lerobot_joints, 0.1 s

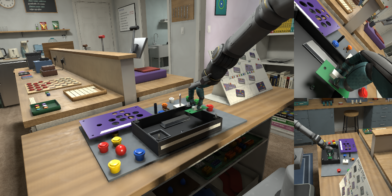R joints 31 5 12 120 28 22 -41, 477 -96 94, 0 0 -100, 100 -1 0, 8, tips 12 28 104, 20 48 106, 6 49 105. Torso joints 447. Base. Camera -8 394 358, 82 -47 -31, -51 -86 -6
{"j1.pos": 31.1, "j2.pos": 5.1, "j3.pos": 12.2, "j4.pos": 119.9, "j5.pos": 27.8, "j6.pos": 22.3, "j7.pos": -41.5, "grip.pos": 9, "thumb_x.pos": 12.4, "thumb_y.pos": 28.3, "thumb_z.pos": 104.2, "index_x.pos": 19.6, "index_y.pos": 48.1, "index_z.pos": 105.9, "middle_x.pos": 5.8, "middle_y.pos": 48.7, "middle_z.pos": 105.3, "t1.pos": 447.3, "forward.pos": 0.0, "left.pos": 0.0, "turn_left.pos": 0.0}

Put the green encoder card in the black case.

{"j1.pos": 31.1, "j2.pos": 5.2, "j3.pos": 12.1, "j4.pos": 119.8, "j5.pos": 27.9, "j6.pos": 22.3, "j7.pos": -41.5, "grip.pos": 0, "thumb_x.pos": 13.6, "thumb_y.pos": 39.5, "thumb_z.pos": 100.7, "index_x.pos": 18.4, "index_y.pos": 41.8, "index_z.pos": 103.8, "middle_x.pos": 5.0, "middle_y.pos": 43.2, "middle_z.pos": 103.3, "t1.pos": 447.3, "forward.pos": -12.8, "left.pos": 39.6, "turn_left.pos": 0.0}
